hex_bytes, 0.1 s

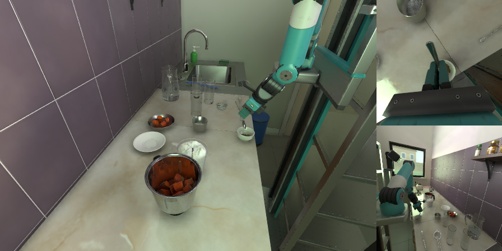R 251 437 727, -40 87 28, 61 3 79, 5. Camera 568, 0 57 82, 100 1 0

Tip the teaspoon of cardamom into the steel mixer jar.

7F97FF8008037F7805FFF
